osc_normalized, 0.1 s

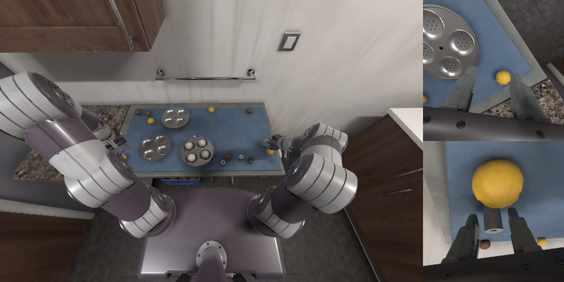R 475 -337 913, 57 29 -77, -46 89 -1, 42. L 333 427 1048, 7 5 -100, -67 74 0, 50. Base. Head 0 57. Camera 12 0 1644, 54 0 -84, 0 -100 0

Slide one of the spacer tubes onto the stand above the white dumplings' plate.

[0.002, 0.001, -0.004, 0.000, 0.000, 0.000, 0.10, 0.000, 0.000, 0.000, 0.000, 0.000, 0.000, -0.07, 0.000, 0.000, 0.000, 0.000, 0.000]
